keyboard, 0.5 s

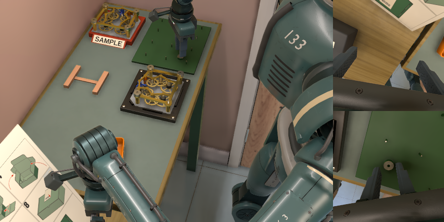R 58 896 1097, 2 100 -1, -31 2 95, 28. L -113 803 464, 0 100 0, 3 0 100, 110. Base. Camera 940, 1 73 68, 100 -1 0

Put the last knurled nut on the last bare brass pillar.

R> d1 f17
